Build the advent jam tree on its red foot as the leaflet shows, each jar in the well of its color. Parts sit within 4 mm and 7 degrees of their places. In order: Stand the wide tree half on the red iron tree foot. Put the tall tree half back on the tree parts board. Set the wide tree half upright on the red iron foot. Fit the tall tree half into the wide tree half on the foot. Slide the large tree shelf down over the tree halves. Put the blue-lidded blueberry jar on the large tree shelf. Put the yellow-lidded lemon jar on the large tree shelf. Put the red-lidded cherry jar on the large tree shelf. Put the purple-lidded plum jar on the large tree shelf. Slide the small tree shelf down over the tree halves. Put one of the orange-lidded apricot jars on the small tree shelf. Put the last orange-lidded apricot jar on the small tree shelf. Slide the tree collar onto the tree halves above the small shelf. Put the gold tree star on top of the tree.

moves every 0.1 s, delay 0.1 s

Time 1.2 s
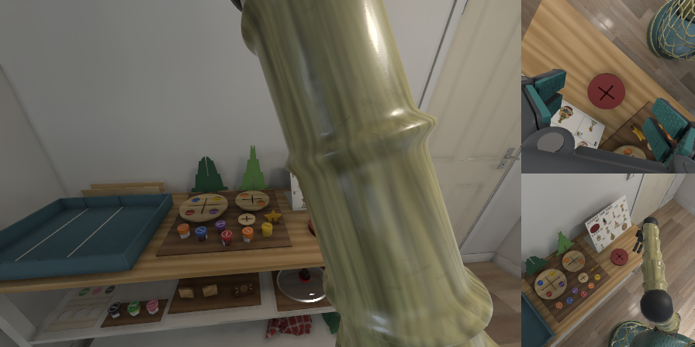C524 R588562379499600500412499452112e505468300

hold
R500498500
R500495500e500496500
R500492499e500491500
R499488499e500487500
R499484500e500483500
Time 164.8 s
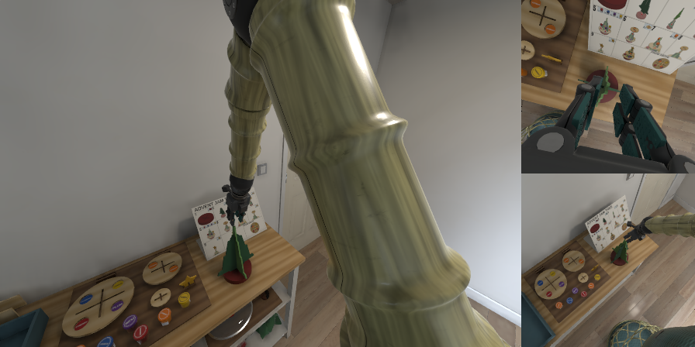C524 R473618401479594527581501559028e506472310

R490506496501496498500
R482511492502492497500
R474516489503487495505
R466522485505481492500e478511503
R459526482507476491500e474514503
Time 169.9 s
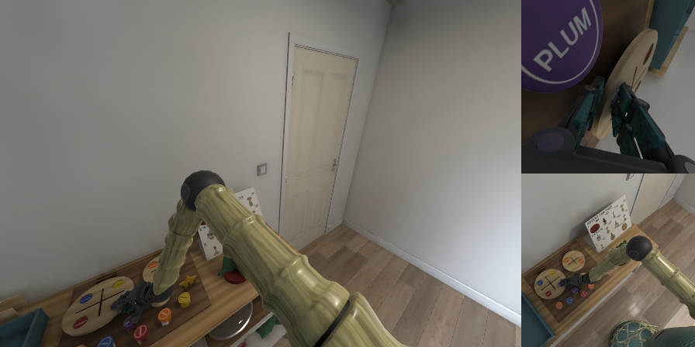C524 R359693358414551507449414503022e463557352

hold
hold
R500502499498501498500
R501501499498501500500
R501498500499500503500
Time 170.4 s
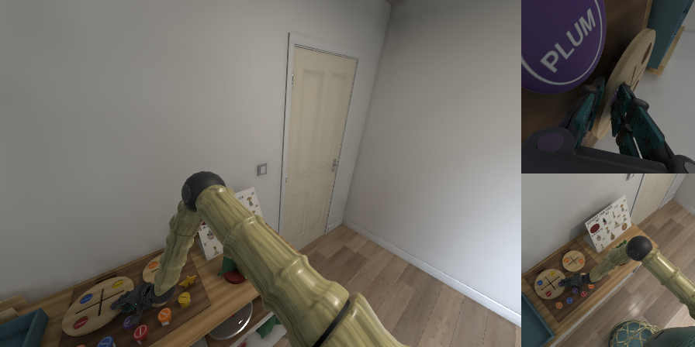C524 R359693358413549507451413503020e464558352

R502495500499500505500
R502492499499500507500
R503490498500500509500
R503488498500499510500e509505508
R504485499500499511500
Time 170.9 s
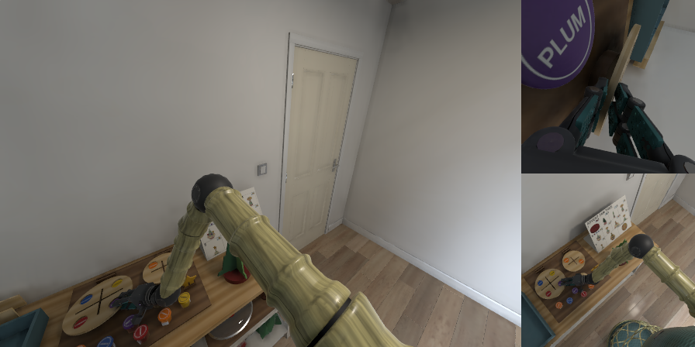C524 R360689358406534508467406503012e469563357

R503478499501499511500
R501471499501500510500
R500466500501500511500
R500469499501500510500
R500478499500500508500
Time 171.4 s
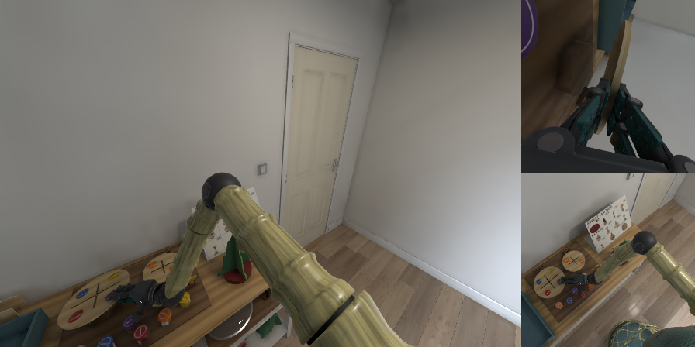C524 R361676358401513508487401501009e474563361

R500486501500500506500
hold
hold
R500499499
hold
hold
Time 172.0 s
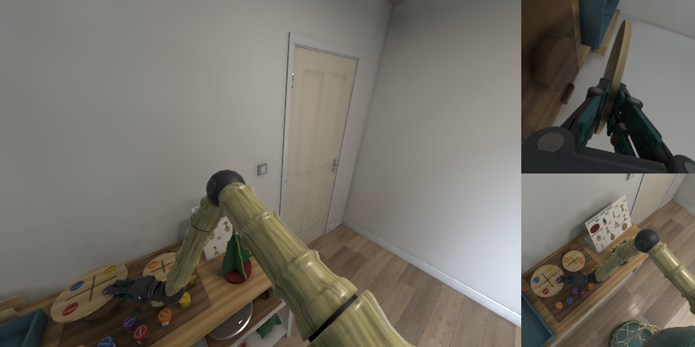C524 R361669358400506508494400501009e477561362

R503495500
R506489501
R512480504501500501500
R518471506502499500500e513468500
R526461509502499499500e519456499
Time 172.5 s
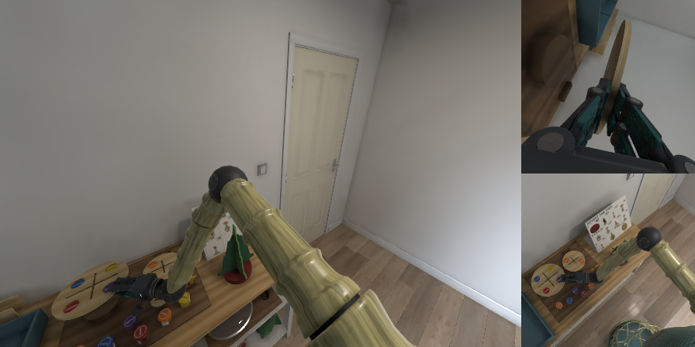C524 R364665358400506508494400501009e479557363

R532455510502500499500e528450500
R537453512503500499500e536450501
R542453514503500498500
R546457516503500498500
R549461516503500498500
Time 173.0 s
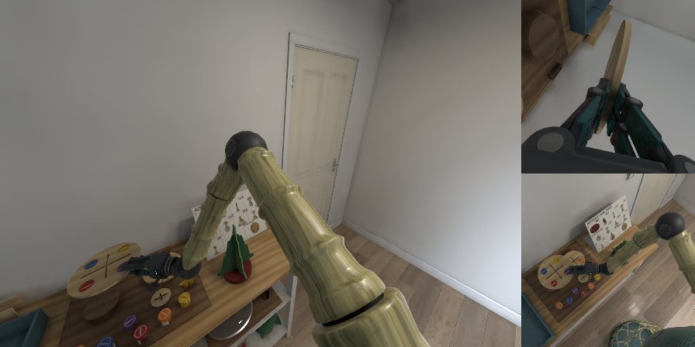C524 R381642364401510508490401496009e495530362

R552465517503499498500
R554470518504499498500e546463493
R557476519504500498500e545468493
R558481520504500497500
R559487520503500497500
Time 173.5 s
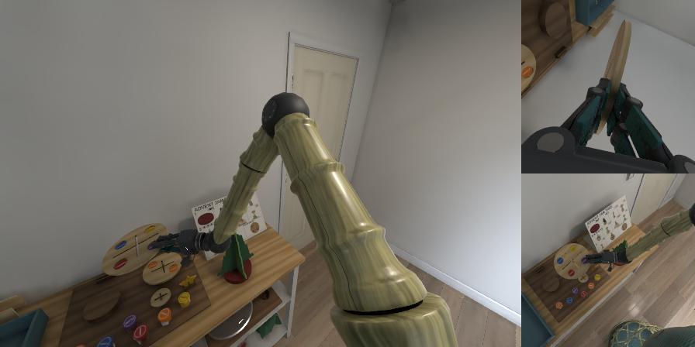C524 R410625373401515508484402490009e519509359

R561491521503500498500
R561496520504500498500
R561499521504500498500e542490496
R560500520503501498500
R560500520503501497500
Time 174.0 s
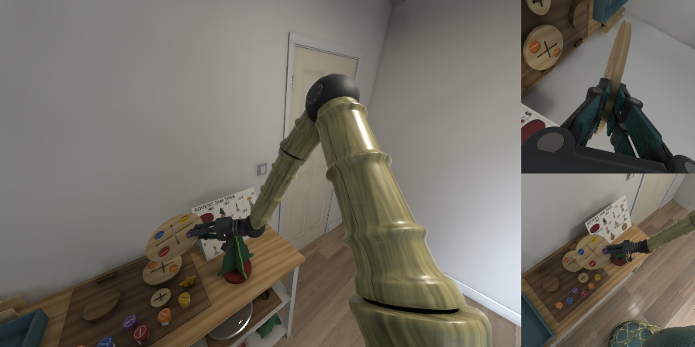C524 R442621384402520508479404483009e544501357

R559500519502500498500
R554500518502500499500
R548501516502500499500
R541501514502500499500
R535500512
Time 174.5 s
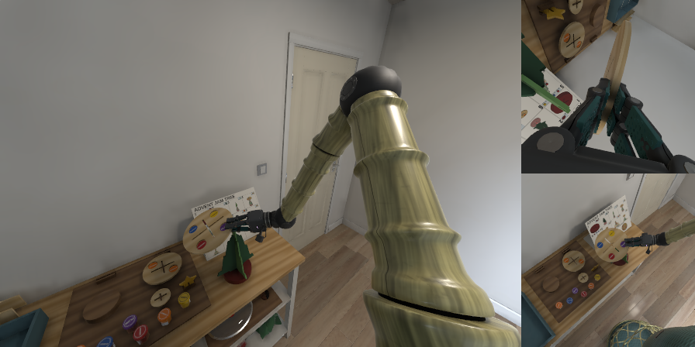C524 R472621394403524509475406479009e562498353

R530499510
R526500509
R522500508
R518499506
R515499505
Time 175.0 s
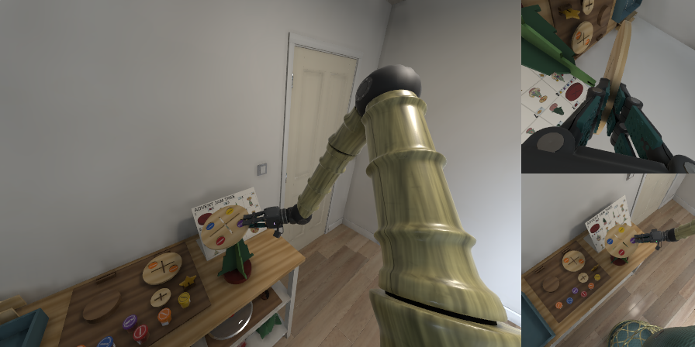C524 R488621400403524510474406478009e570498352

R511499503
R508500502
R505500501
R502499501
R501499500
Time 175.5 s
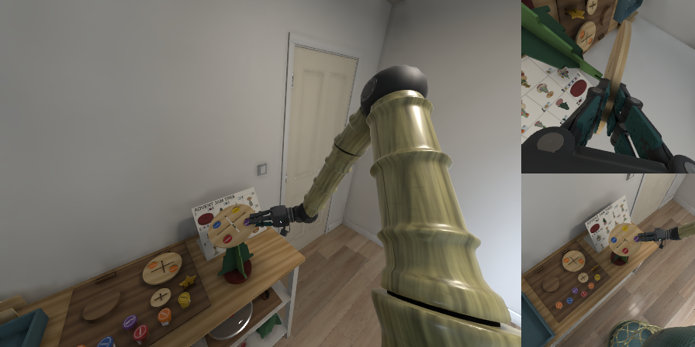C524 R494621402403524510474406478009e573498351

hold
hold
hold
R499500499
R499501499
R500503499500501500500
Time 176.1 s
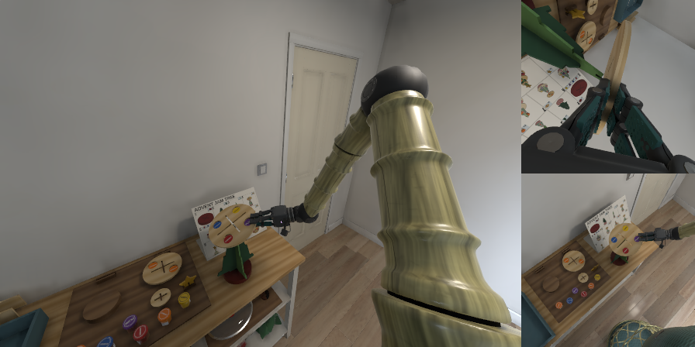C524 R494621402403524510474406478009e573498351

R501504499
R501502499
R502500501
R502500502
R502500501500500501500
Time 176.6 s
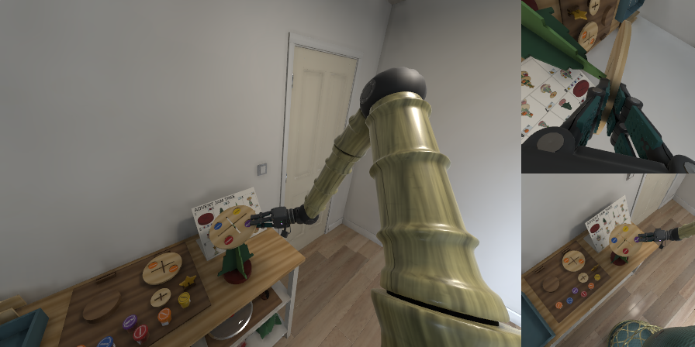C524 R495623402404525511473406479009e573499352

R502502501498500503500
R503504501496500506500
R502507501495500508500e516520512
R502507501494500509500e518523512
R502507501494500510500e515523513
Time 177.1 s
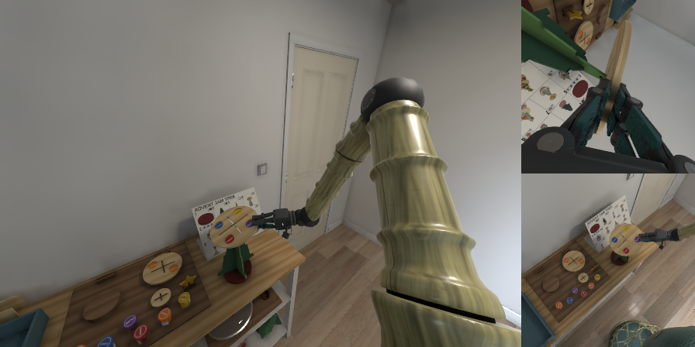C524 R496625403402519509480403484009e577504356

R502507501494500510500e515524513
R500507500494500509500e514523512
R500507499495501508500e511521510
R500507499495501507500e510519509
R499506499496500506500e509516507
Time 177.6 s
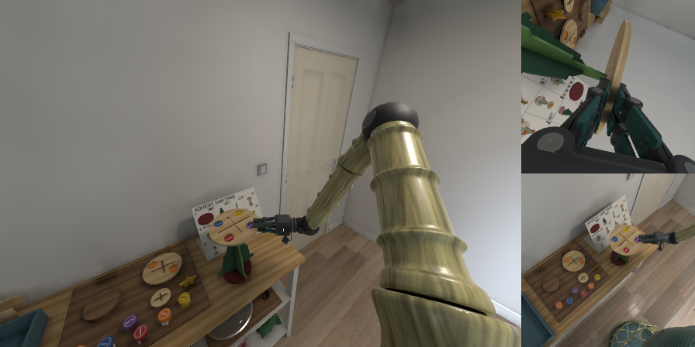C524 R497629403400504508496400495009e583516362

R499505499497500505500
R499502499
R499500499499500502500
hold
hold
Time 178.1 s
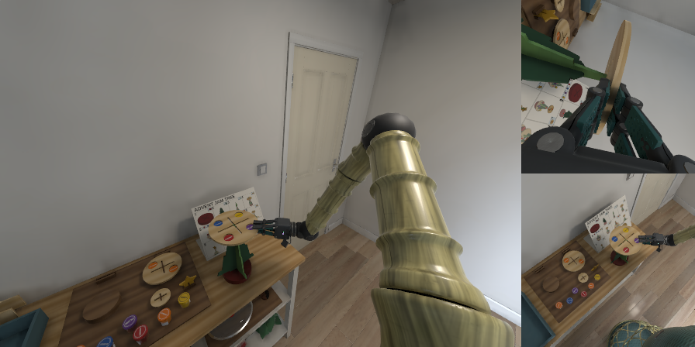C524 R496632403400497508503400500009e586522364

hold
R499502499
R499504499500500500500
R498506500497500498500
R498506501493500495500
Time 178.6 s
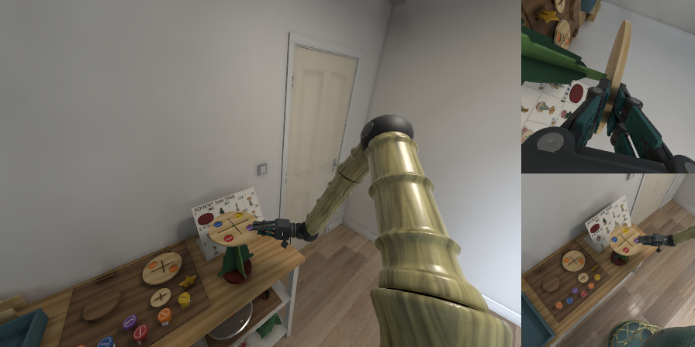C524 R496633403400498508502400501009e586523365

R497504501491500494500
R497501501490500494500
R497500501490500493500
R498500501490500493500
R498500501491500494500
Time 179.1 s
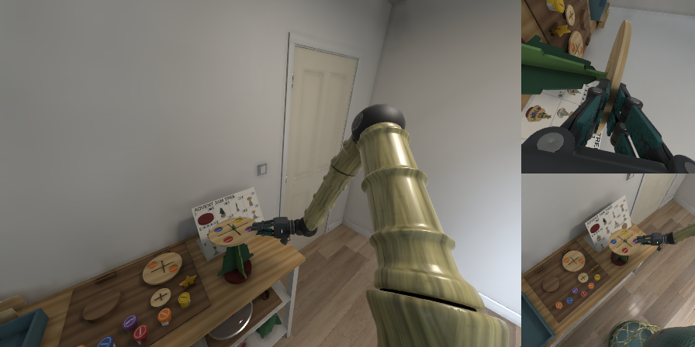C524 R495635404401513507489402518009e577517364

R498500501493500496500
R499500501495500497500
R499499501497500498500
hold
R499499499
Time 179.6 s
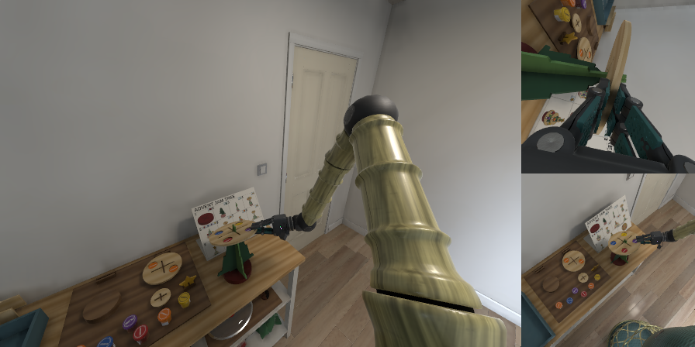C524 R495635405402521505481406528009e570512362

R500500499499500501500
hold
hold
hold
R499499499
R499501499e503502501
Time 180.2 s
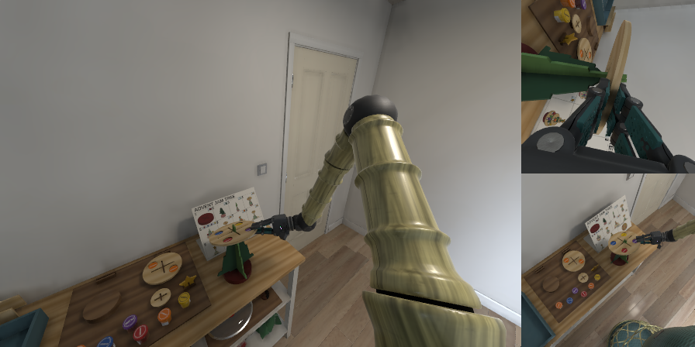C524 R495636405402521505481406529009e570512362

R499503499e503504502
R500504500501499501500e502505503
R501503499e502503502
R501501497e503501501
R501500496e503500500
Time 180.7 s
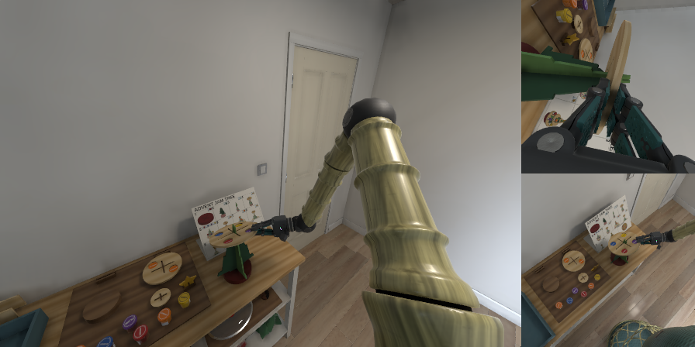C524 R495638405402521505481406528009e570513363

R501500496e503501500
R501501497502500502500e506504501
R501502498504500504500e511509503
R502504498506500506500
R502506498508500507500
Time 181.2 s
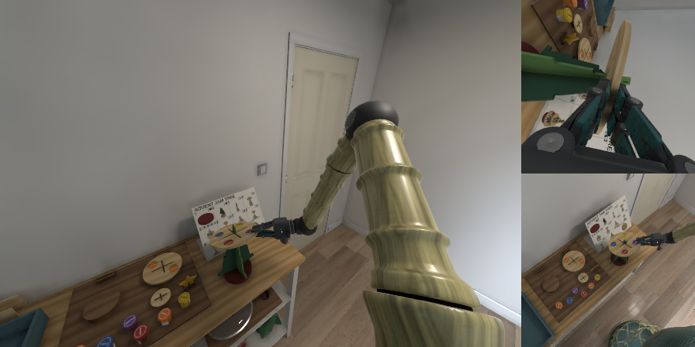C524 R496638404402519505483405525009e573515364

R502507498508500507500
R501506498509500507500
R500506498509500506500
R500506499508500506500
R499506499507500506500
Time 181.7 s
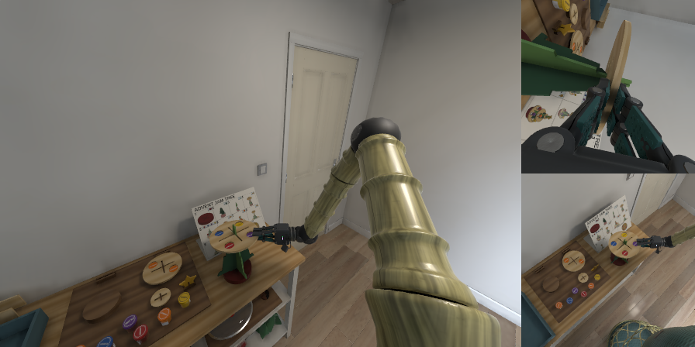C524 R496642403400505507496400508009e580525368

R499506500506500506500
R499504500505500504500
R500502500503500502500
hold
hold
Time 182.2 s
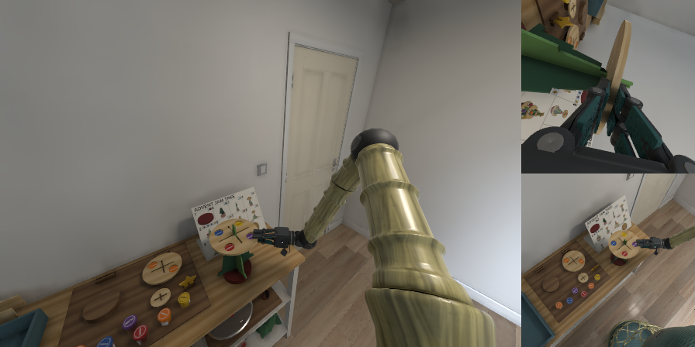C524 R496645403400498507502400500009e583533370

R499499499500500501500
hold
R500500500
R499503500
R499507499
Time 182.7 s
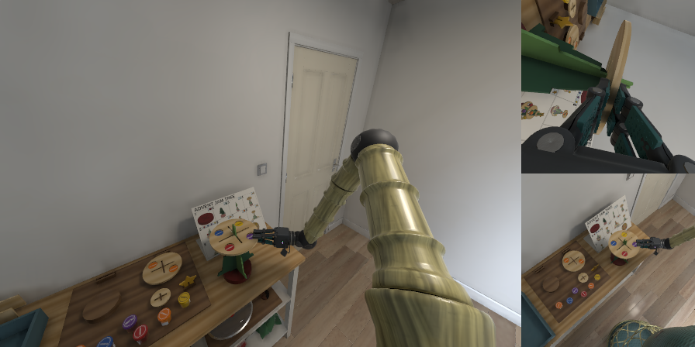C524 R496645403400498507502400500009e583533371

R499515499e501515506
R500522499e501520508
R500526500e498524510
R500527500500500500511e495525510
R499527499500501499500e493523509
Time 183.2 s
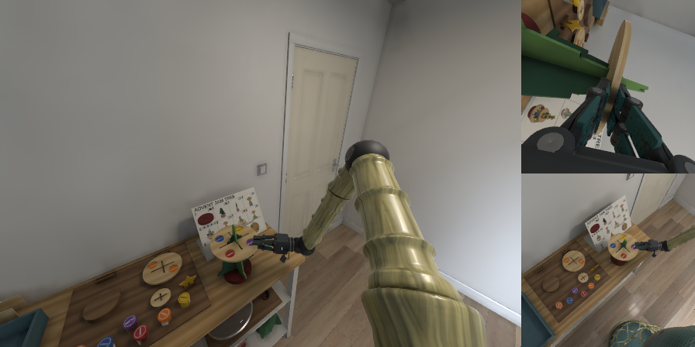C524 R496656403400497507503400500009e582542374

R499526499500501497500e493518507
R499522499500500493500
R499519499500500488512
R498517499499500485500
R496516499499500485500
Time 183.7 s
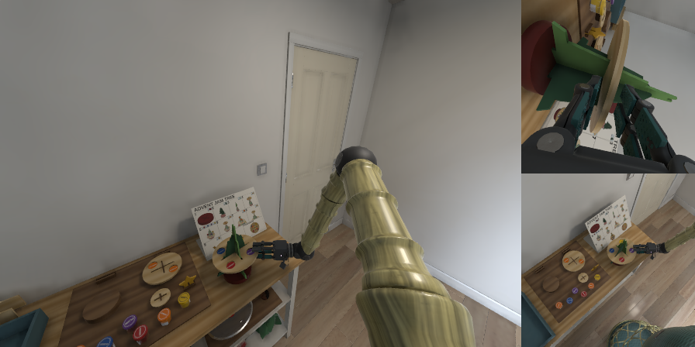C524 R496669403401510508490400500032e577547377

R497516499499500484500
R498516500499500484500
R498516500499500484500
R497516500499500484500
R498515500499501487500
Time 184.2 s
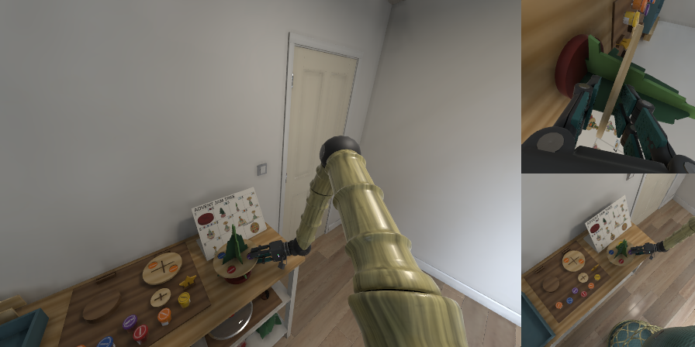C524 R495678403408538507462407502032e563539377

R498515499500501491500
R500514499e494507503
R501513500e500510504
R501513500e500511504
R500511500e499510503
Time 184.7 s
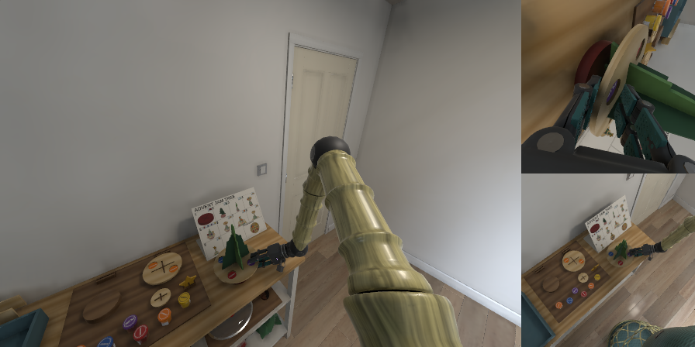C524 R494686403412547508453412503032e555540378

R500507500e499506502
R500504499e500503501
R500502499e500502501
hold
hold
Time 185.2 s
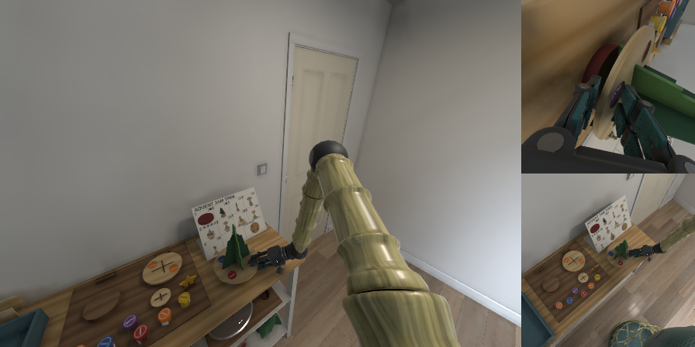C524 R494689403412547508453412503032e555544379

hold
R502499499
R506499499
R511499499
R516497498
R519490498
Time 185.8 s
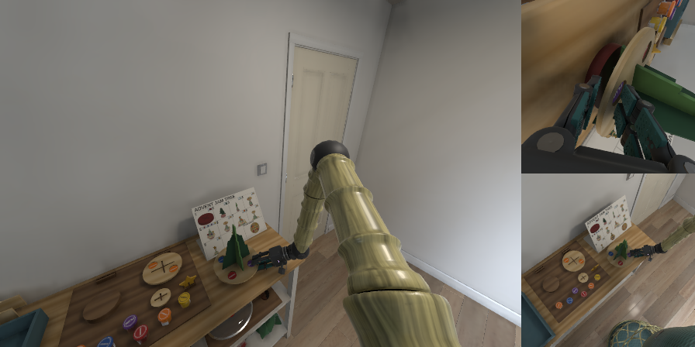C524 R497689403412547508453412503032e557543379

R520483498500499499500
R517475498e511476490
R513472498
R508477499
R504486499
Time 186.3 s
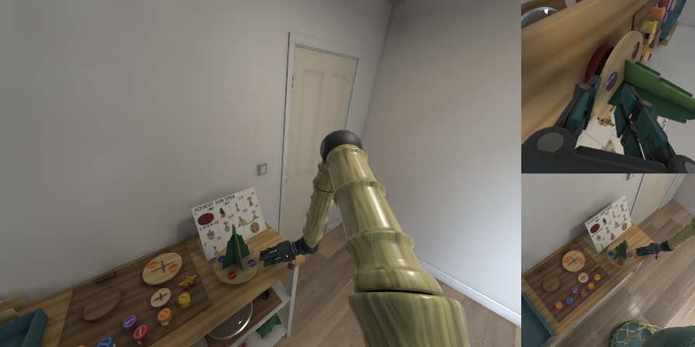C524 R507679403413548507452412502032e562533375

R502494500
hold
hold
R499499499
hold
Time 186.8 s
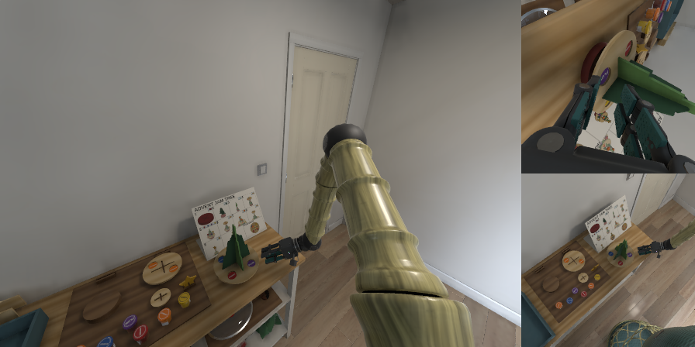C524 R508675402413548507452412503032e563530374

hold
R504497499
R510493498500500500530
R517486496
R519481492499501500500
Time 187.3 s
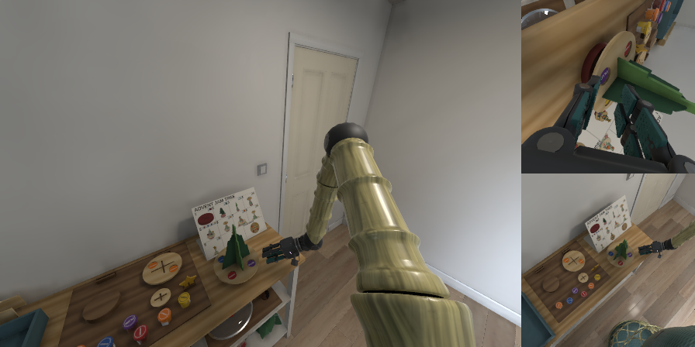C524 R510674402413548507452412503035e564529373

R500480482497503497500
R475483473496504494500e482470486
R454490470494505492500e469474488
R445496471493507491500e459479491
R442499473492508491500e450482491
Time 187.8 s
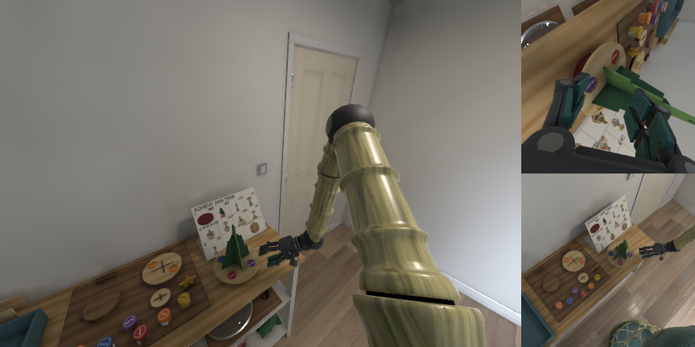C524 R505666392417555509446416511062e558516367

R443500474491508491500
R444501474490508490500
R443500474490508490500
R441499473489509490500e442486479
R442499473489509490500e446488477
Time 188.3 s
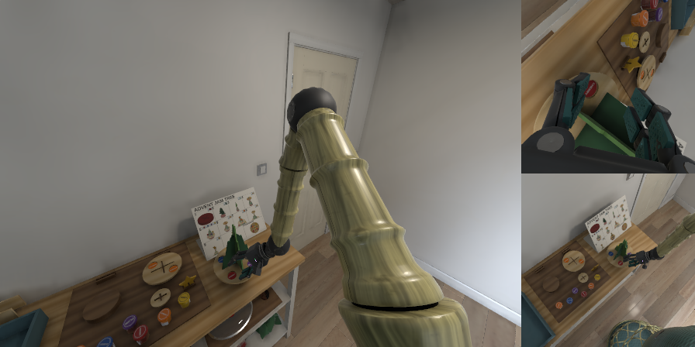C524 R474666377430570510436431533062e530507360

R443500473488509491500e455491479
R443500473487509491500
R443500473487509492500
R444500474487510492500
R444501474487510493500
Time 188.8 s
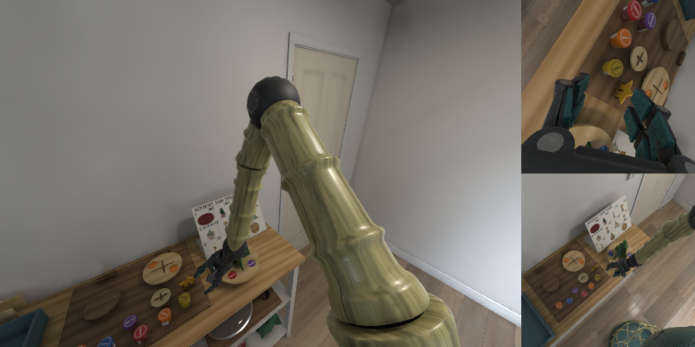C524 R443666363444583503434453559062e508503351

R443502474487509494500
R443504473487508495500
R444505473487508495500
R444507472488508496500e482534514
R444508472489507497500e478535511
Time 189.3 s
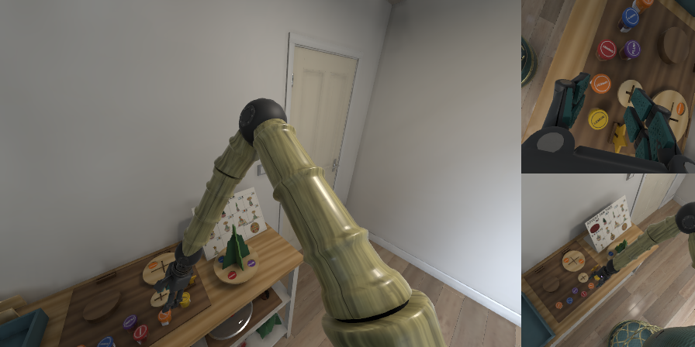C524 R412668348455589490441479578062e502515357

R447509473490507497500
R452509475491506498500
R458509478492505499500
R464509482494503500500e479525500
R470508485497502500500e480519497
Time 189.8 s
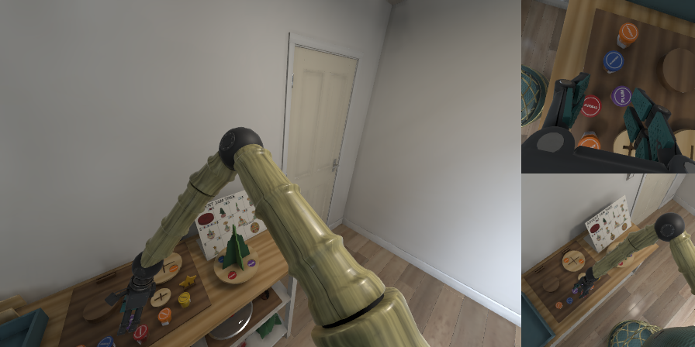C524 R385672334459589479451498587062e488532359

R476507487
R482505490
R487504492500500501500
R492502496
R496501498
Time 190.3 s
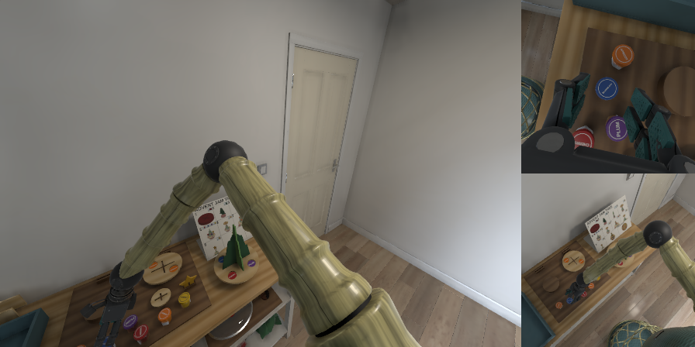C524 R373676327459588477452500588062e479539357

R498500499
R499500499
hold
hold
hold
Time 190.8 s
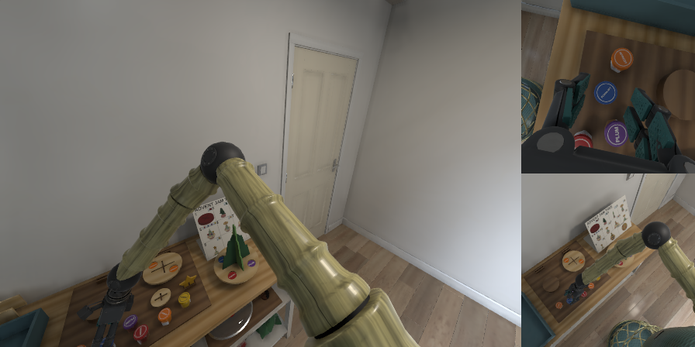C524 R372676327458588477452500588062e478539356

hold
R499504499
R498510498
R496518497
R494523497
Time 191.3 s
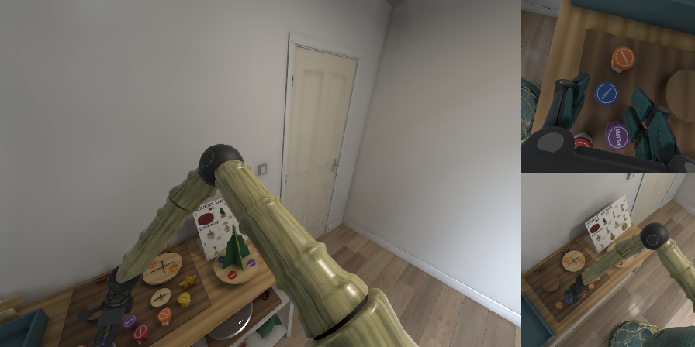C524 R371679326458588477452500588062e476540356

R495523497
R495520497
R496516498
R497513498
R498509499
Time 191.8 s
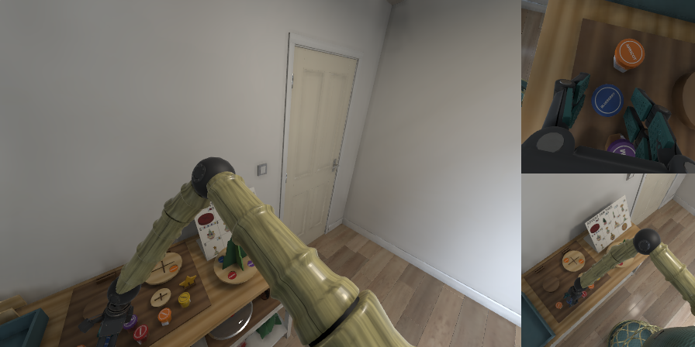C524 R368690325458588477452500588062e471549355

R499506499
hold
R500500499
R500500499500500500469
hold
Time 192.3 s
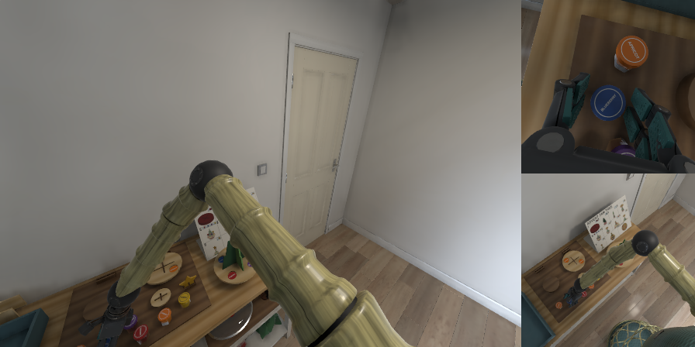C524 R368692324458588477452500588062e469551354

hold
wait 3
R500499500
R500497500e502501502
R500494500
R500487500
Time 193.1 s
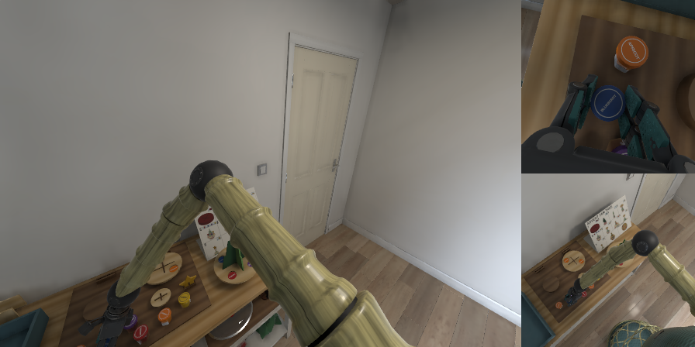C524 R368692324458588477452500588041e470551354

R500480500
R500475500
R500474499
R500479500
R500486500
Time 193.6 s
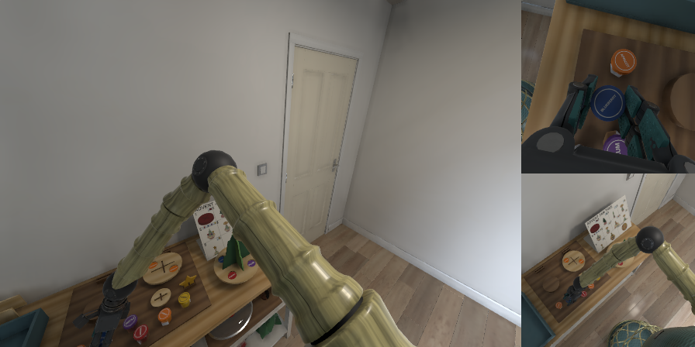C524 R368682324458588477452500588041e472543354

R500493500
hold
hold
hold
R503498503500499500500
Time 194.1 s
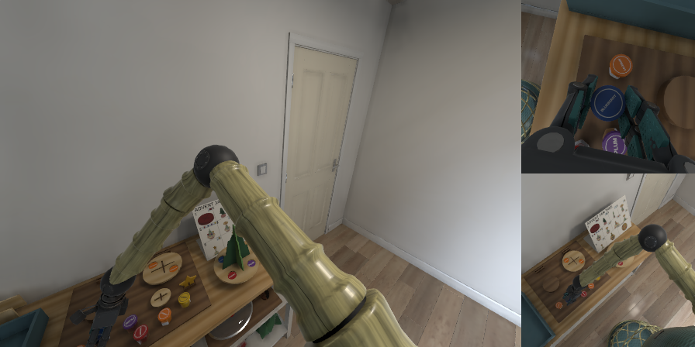C524 R368678324458588477452500588041e474540354

R507495507500497500500e515505513
R514490513500493500500
R521486520500488500500
R530483528500482500500e548515534
R537481535499476500500e556521536
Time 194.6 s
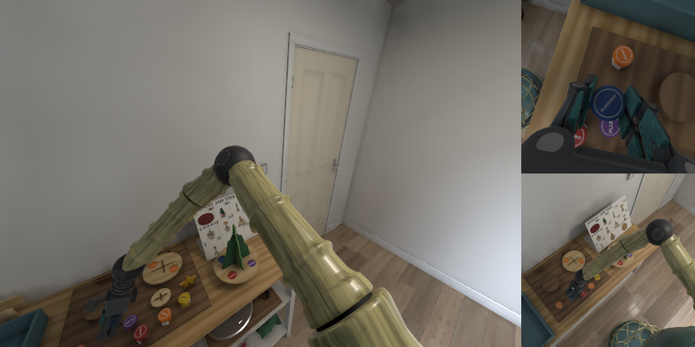C524 R375673331462588472441500580041e484543362

R541482539499471499500e558530535
R543485542499468499500e552532529
R543490543499466500500e543531522
R542494541499466500500e531526515
R542498540500466499500e522521510
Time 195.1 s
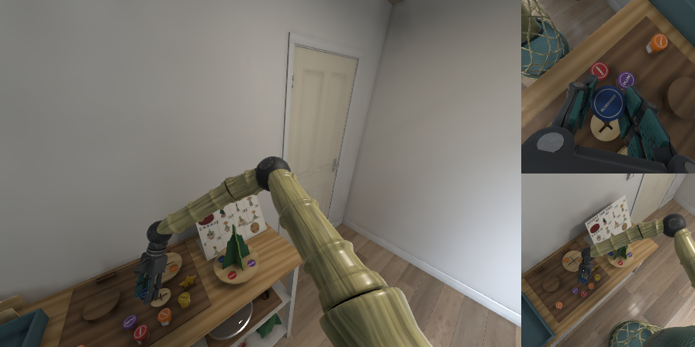C524 R397665353482588456407499537041e512556378

R542499540501465499500e513514506
R542500540500465499500e509511504
R542500541500465499500e507509503
R543501542500466499500e506505502
R544503543500466499500e506502501
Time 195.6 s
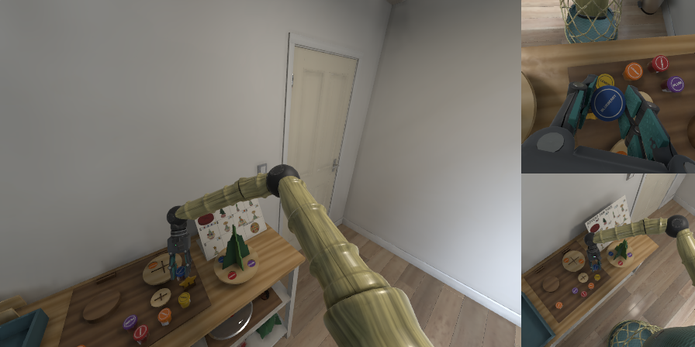C524 R420665375511588454403498475041e521565382

R543505543501468499500e506504502
R542507542501471499500e509503502
R538508537501476499500e510502502
R532508532501482499500e510503502
R526508526501489499500
